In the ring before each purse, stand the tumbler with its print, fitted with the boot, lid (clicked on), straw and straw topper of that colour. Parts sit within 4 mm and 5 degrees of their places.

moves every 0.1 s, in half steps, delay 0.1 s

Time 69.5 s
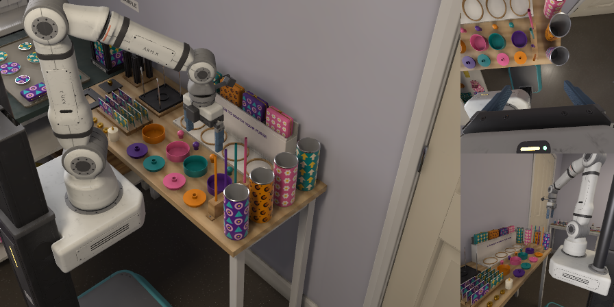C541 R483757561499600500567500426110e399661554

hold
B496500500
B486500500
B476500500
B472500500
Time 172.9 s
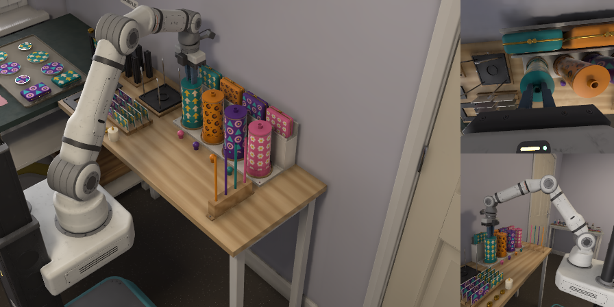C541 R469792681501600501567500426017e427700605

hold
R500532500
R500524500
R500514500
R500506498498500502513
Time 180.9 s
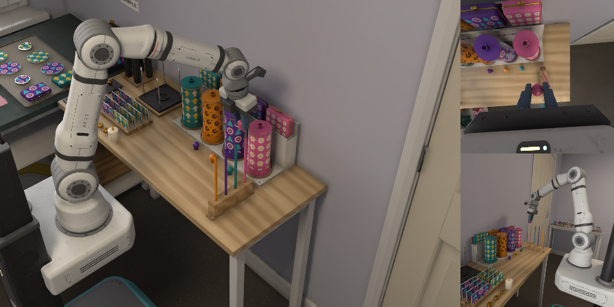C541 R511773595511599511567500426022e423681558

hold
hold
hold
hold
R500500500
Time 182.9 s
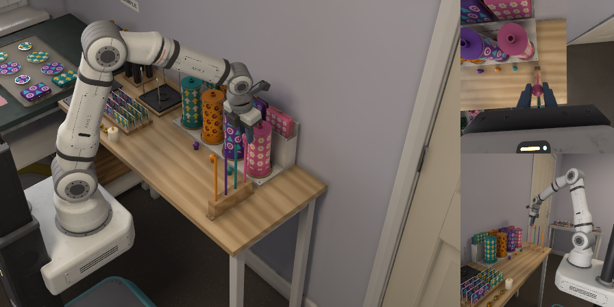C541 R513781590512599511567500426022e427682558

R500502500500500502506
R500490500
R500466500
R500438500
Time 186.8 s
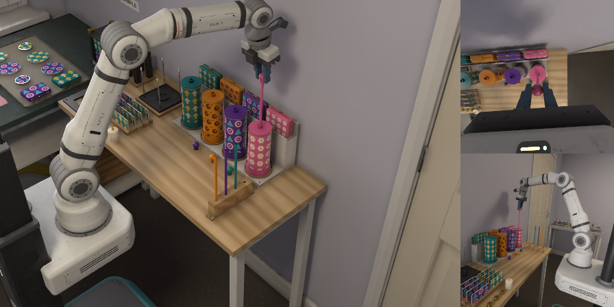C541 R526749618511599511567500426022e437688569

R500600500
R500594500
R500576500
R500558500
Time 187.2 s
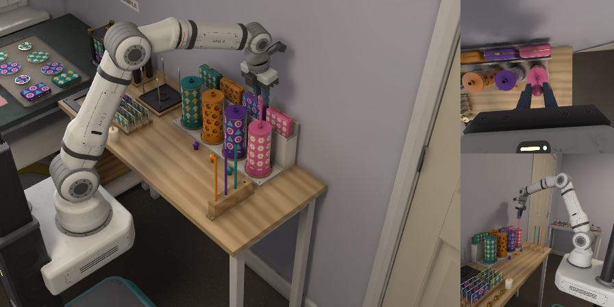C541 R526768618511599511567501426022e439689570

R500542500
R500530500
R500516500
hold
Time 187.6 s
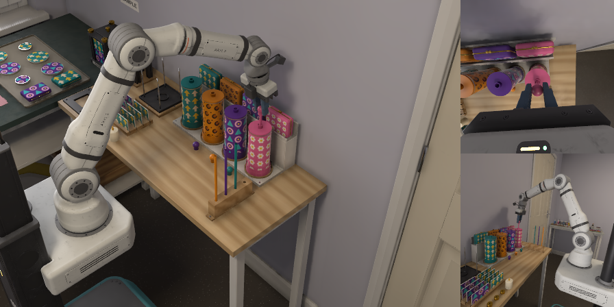C541 R526777618511599511567501426022e441690571

hold
R500506500498500500514
hold
R500506500500500500500
hold
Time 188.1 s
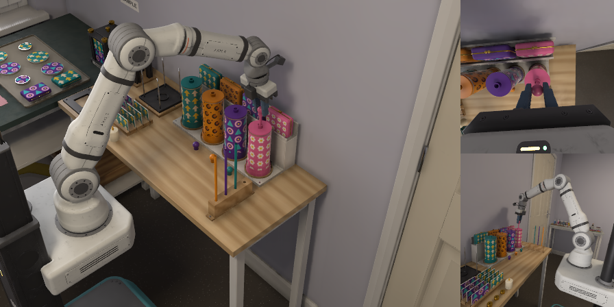C541 R526778618512599510567500426027e441690571

hold
hold
R500494500
R500484498
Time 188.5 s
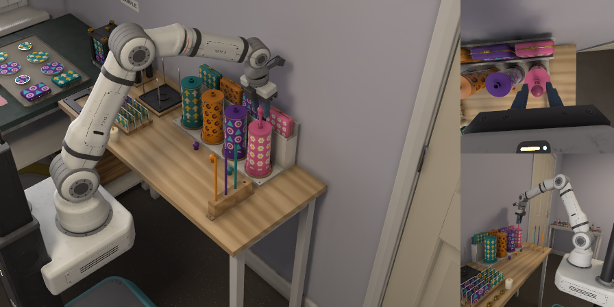C541 R526778618512599511567500426036e441690571

R496470500
R488456502
R470456507500500500504
R444466511498500502500
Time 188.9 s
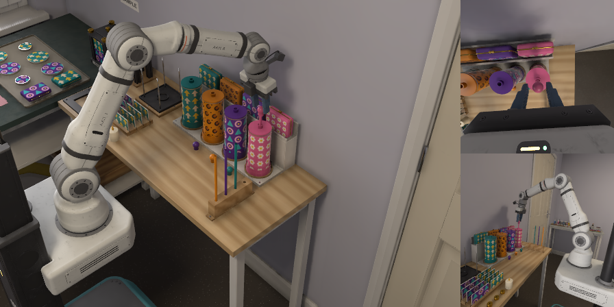C541 R525773618512599511567500426036e439689570

R424486518
R413510524498500502500
R411538528
R413560532498500502500
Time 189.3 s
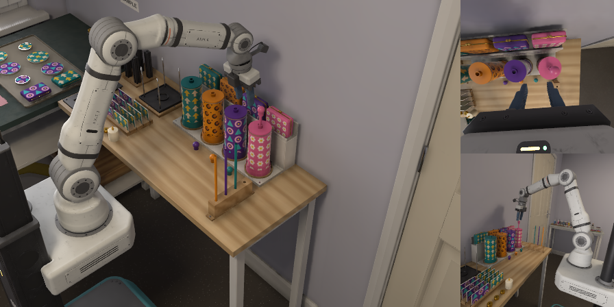C541 R511769622511599509567500426040e429684569

R419576534498500504500
R425584534
R431588532498500502500
R433590532498500502500
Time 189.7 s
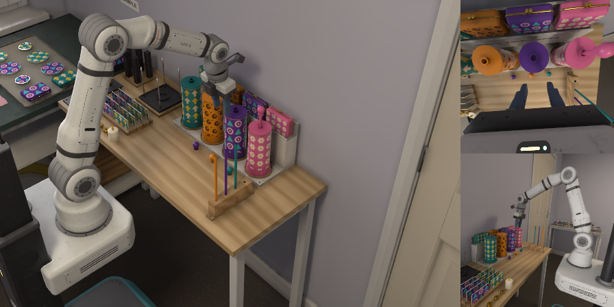C541 R494784629509599508567500426040e424683571

R437592536
R441594536500500502500
R447594539498500504500
R455596543
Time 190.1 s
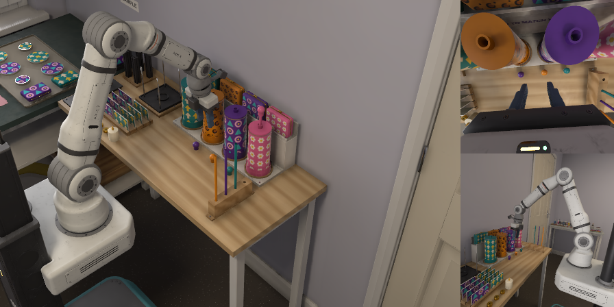C541 R480803636509599507567499425040e426686579

R469592545
R481582541
R491562530
R496542518
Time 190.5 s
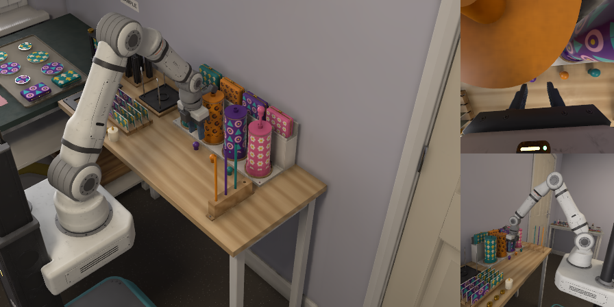C541 R473822644507600506567499425040e431694593

R500522508
R500508502
hold
hold
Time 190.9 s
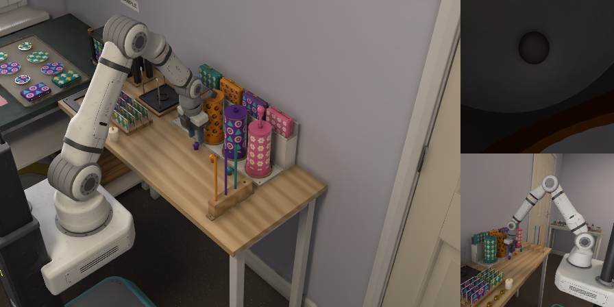C541 R473829647507600506567500425040e433698597

hold
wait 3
R498508500
R498518500
R498532500
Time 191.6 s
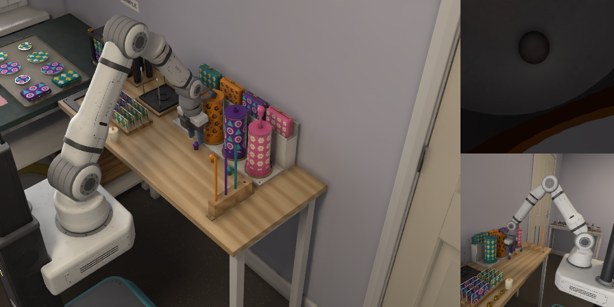C541 R473830647507600506567500425040e433698597

R498540500
R498534500
R500524500
R500510500
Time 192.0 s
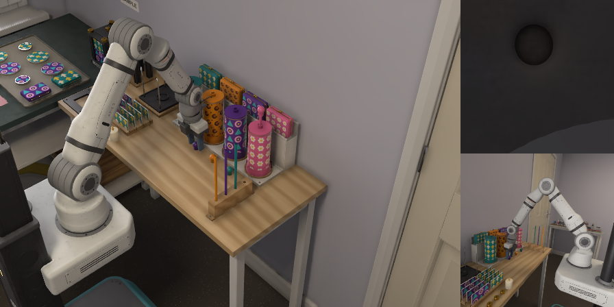C541 R472837647507600506567500426040e436702601

hold
hold
R500500500500500500496
hold
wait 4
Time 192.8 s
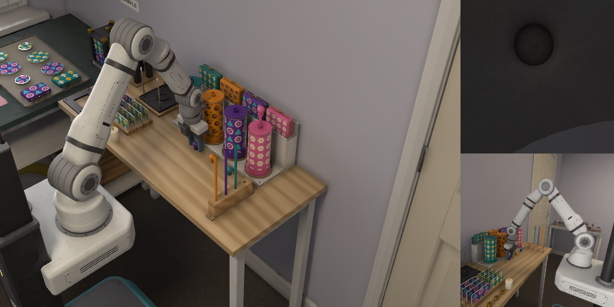C541 R472838647507600506567500425040e436702602

hold
R500498500500500500496
hold
R500500500500500500496
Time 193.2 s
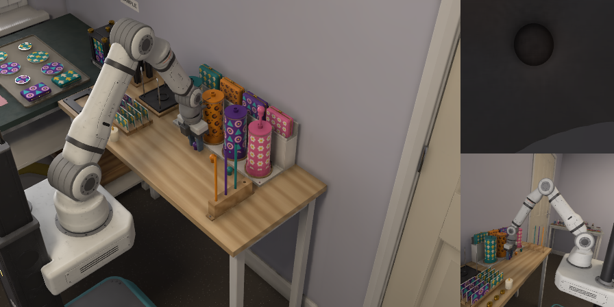C541 R472838647507600506567500425032e436702602

hold
R500500500500500500496
hold
R500500500500500500496
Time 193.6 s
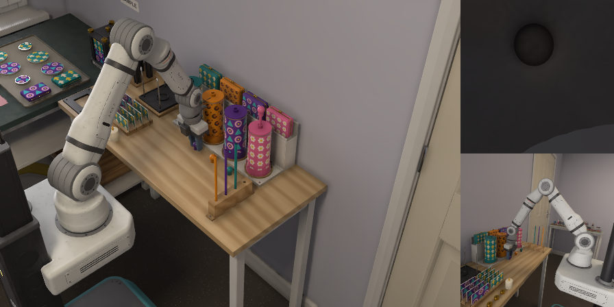C541 R472838647507600506567500425024e436702602

hold
hold
R500494498
R500486498500500500496
R502470492
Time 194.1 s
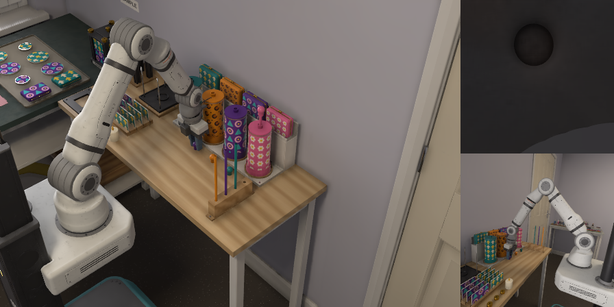C541 R472837647507600506567500425023e436702601

R506454482
R511442462
R518434441
R524432425
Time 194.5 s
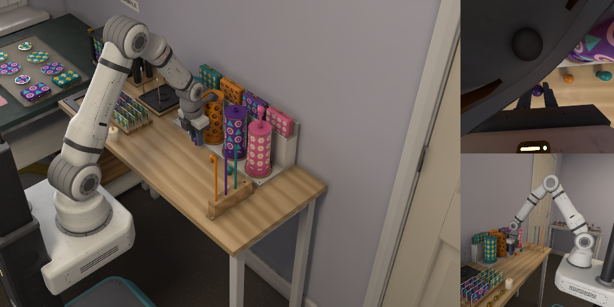C541 R474827642507600506567500426023e434697595

R526432419
R526434417
R524434417498500500500
R526434417
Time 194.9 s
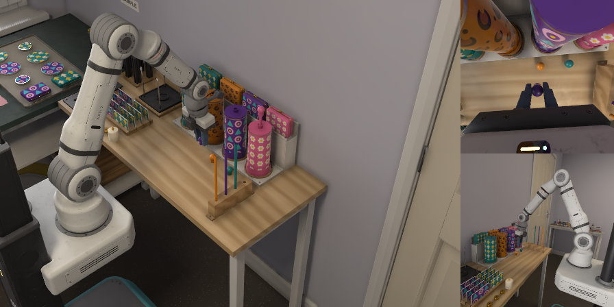C541 R479813625507600507567500426023e429688580

R526432421
R528428423
R530426425
R532426425
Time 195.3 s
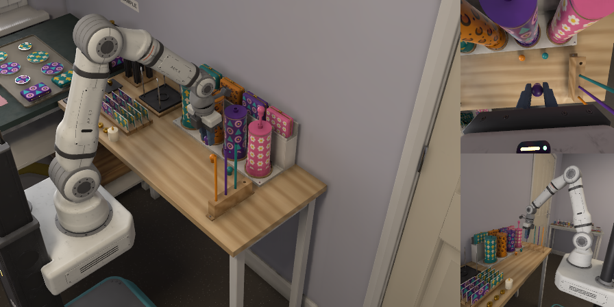C541 R485798608507600506567500426023e422682566

R532426427
R532428429
R532428429
R530436433
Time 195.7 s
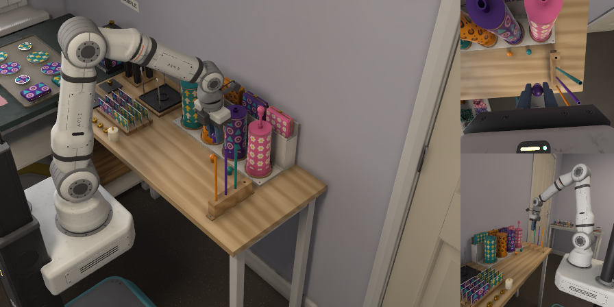C541 R492783593507600506567500426023e415678557

R524446441498500500500
R519462455
R515478470
R508490484
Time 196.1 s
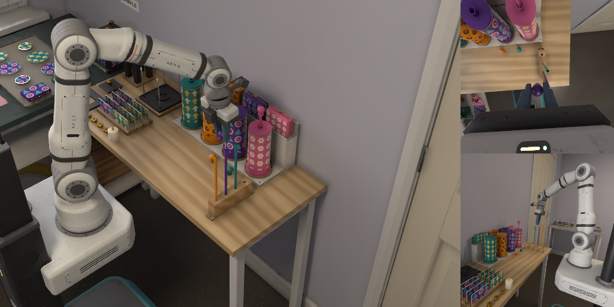C541 R496773582507600506567500426023e411677553

R504496494
hold
hold
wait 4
R502500492500500500490
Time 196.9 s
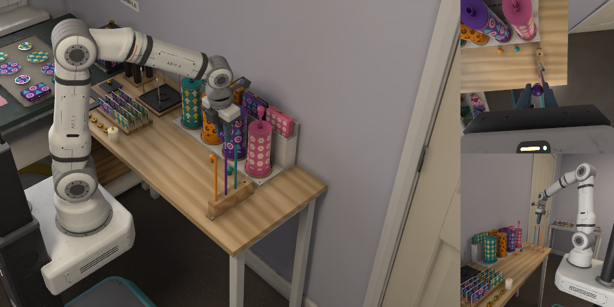C541 R497772581507600506567500426023e411677552

R504504484
R505514478
R505522478
R504526486
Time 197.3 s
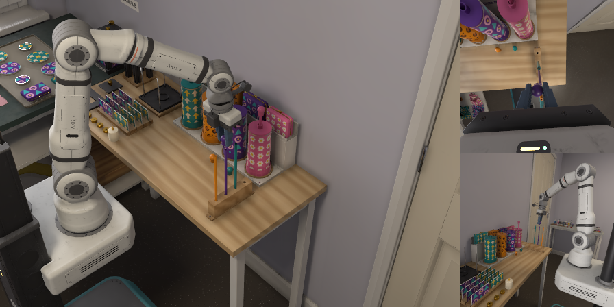C541 R498774578507600506567500426022e412678552

R500526494
R500524500
R500522500
R500520500
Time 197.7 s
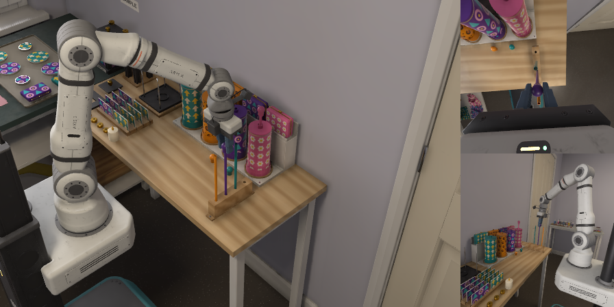C541 R498779576507600506567500426022e414678552

R500518500
R500512500
hold
hold
R500500500500500500506
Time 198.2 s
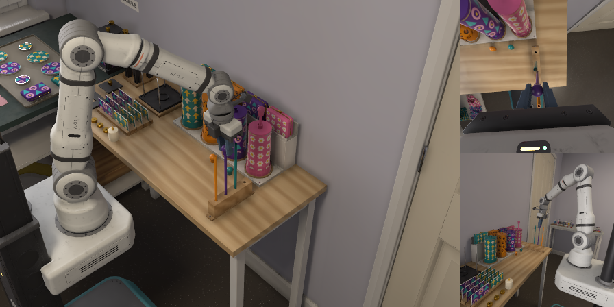C541 R498781576507600506567500426022e415678552

R500488500
R500462500
R500440500
R500432502
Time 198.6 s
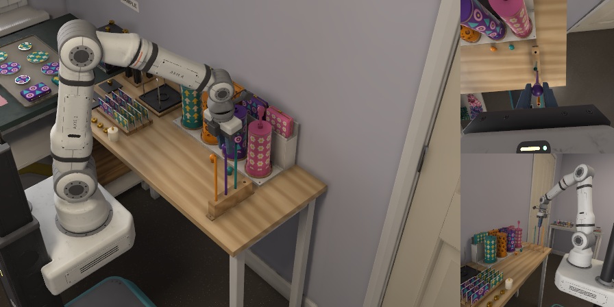C541 R498778576507600506567500426022e413678552

R500432508
R503432528
R507434548
R512434566
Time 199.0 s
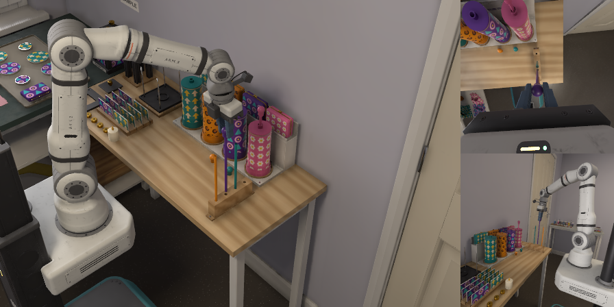C541 R498764579507600506567500426022e409677551

R514432576
R514432580
R516434582
R522436581
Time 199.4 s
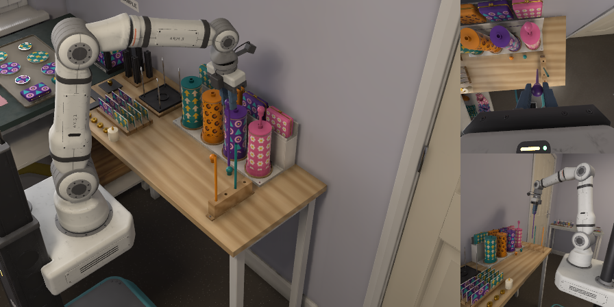C541 R501749593507600505567499426022e412678555

R524438583
R528442583
R530448581
R528456571
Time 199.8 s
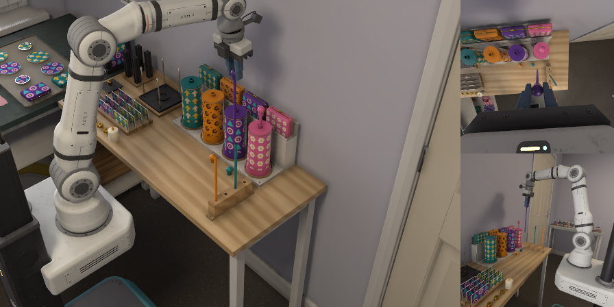C541 R506736611507600505567499426022e421681562

R524464557
R517476540
R511486524
R504492512
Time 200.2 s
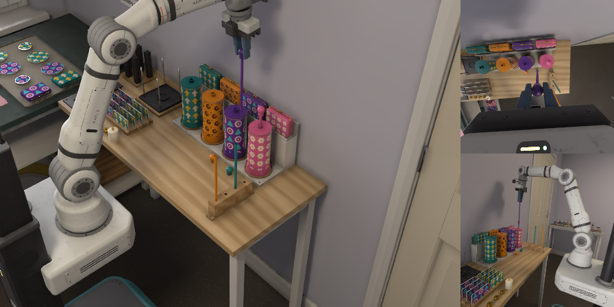C541 R511729623507600505567499426022e430685570

hold
hold
hold
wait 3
R496500508500500500490
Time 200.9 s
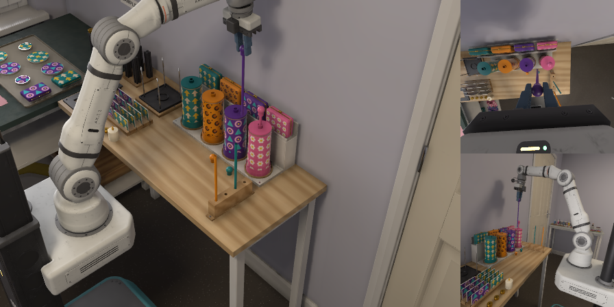C541 R512728625507600506567500426022e431686571

R491500522
R485502542
R479504557
R479508557
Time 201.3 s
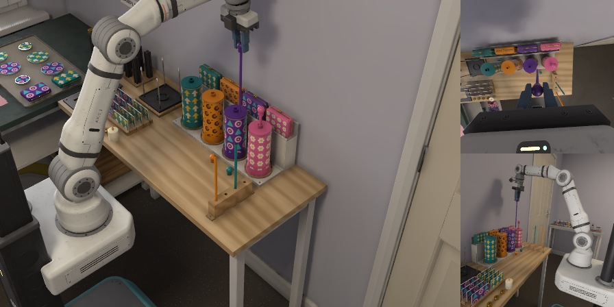C541 R510728631507600506567499426022e431686573

R481512549
R489518528
R496524510
R500528500
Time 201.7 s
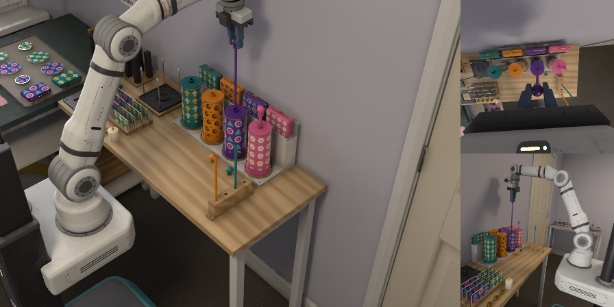C541 R506731639507600505567499426022e432688577

R500530498
R500544500
R500564500
R502584500
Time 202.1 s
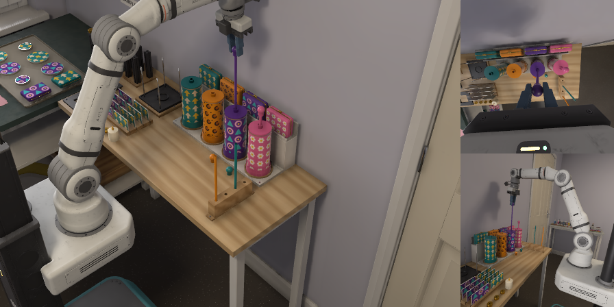C541 R506738639507600506567499426022e431687577

R500596500
R500602498
R500602498
R502600500
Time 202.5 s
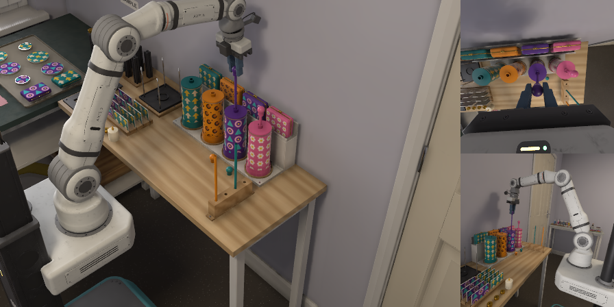C541 R506757639507600506567499426022e431687577

R500594500
R500578500500500502500
R500558500
R500542498
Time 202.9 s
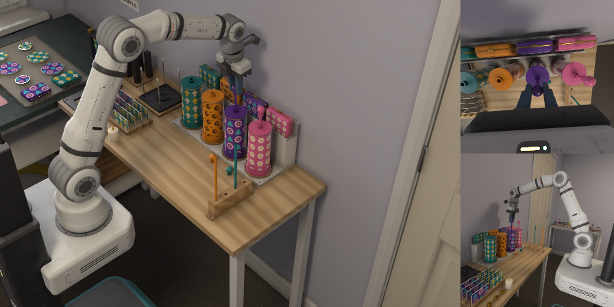C541 R506774639507600506567500426022e433689578

R500530498
R500518500
R500508500
hold
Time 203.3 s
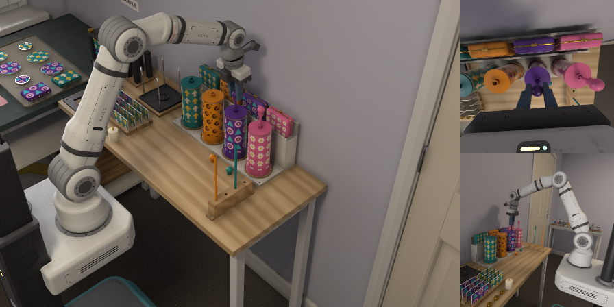C541 R506778639507600506567500426022e434690579

hold
R500508500498500500514
hold
hold
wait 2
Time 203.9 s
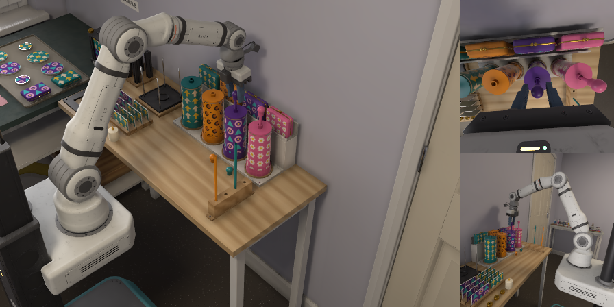C541 R506779639507600505567499426036e434690580

hold
R500492500
R500482500
R498474498
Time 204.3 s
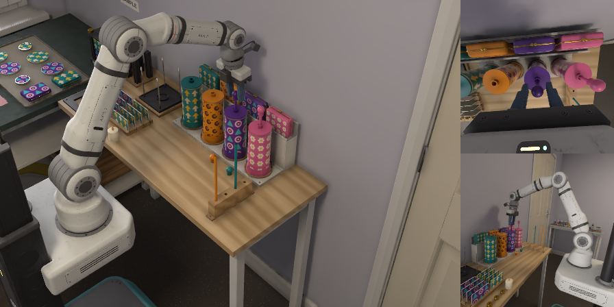C541 R506778639507600505567499426036e434690580

R496470496
R490484490500502500504
R480508483500504500500
R469538475500506500500
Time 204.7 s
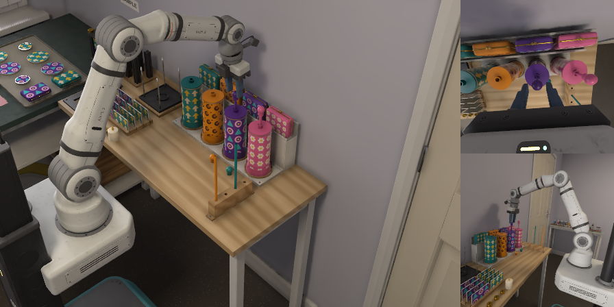C541 R505774637507600505566499425036e432688578

R459562467500506500500
R451578461500508502500
R449588457500510502500
R453598463500510500500
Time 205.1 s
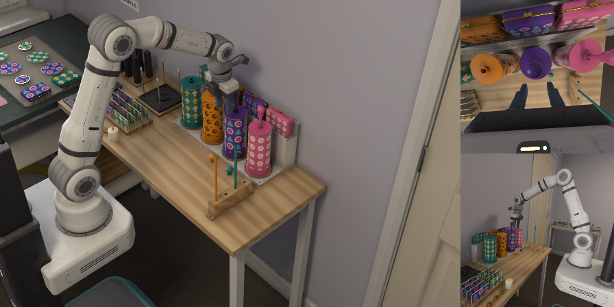C541 R496787630507600505562500422040e429686575

R457604475500510500500
R466608491500510500500
R478610507500508500500
R490604516500508500500
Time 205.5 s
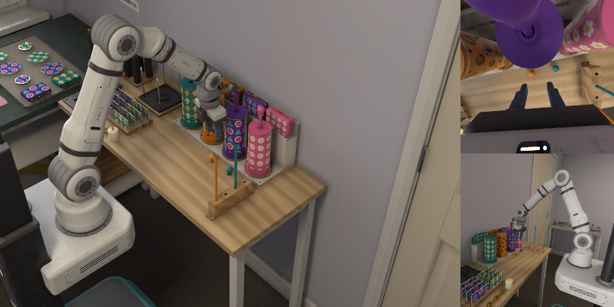C541 R488809626507600504556500417040e431687577

R497590522500508500500
R498568518
R498544510
R500524504502500500500
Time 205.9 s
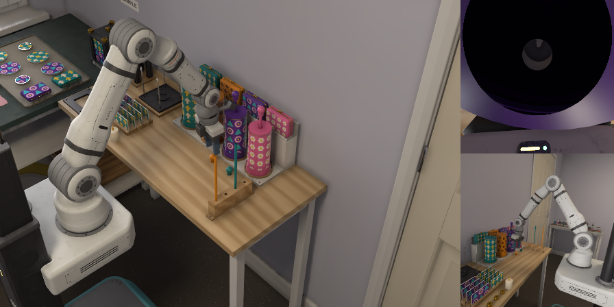C541 R487827630507600504553499415040e439695587

hold
hold
hold
hold
hold
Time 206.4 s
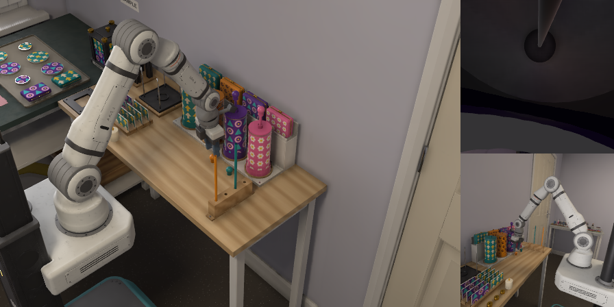C541 R487829630507600505553500415040e440697589

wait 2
R500508500
R502518502
R502530502
R500538500
R500534500
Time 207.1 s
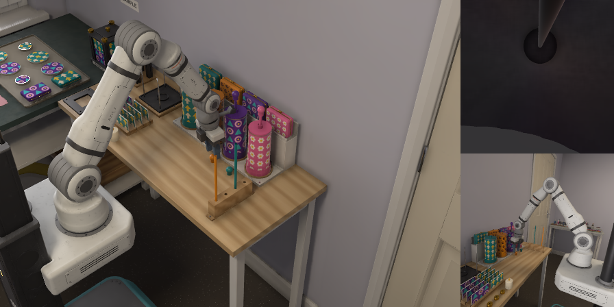C541 R487832630507600505553500415040e442699590

R500524500
R500512500
hold
hold
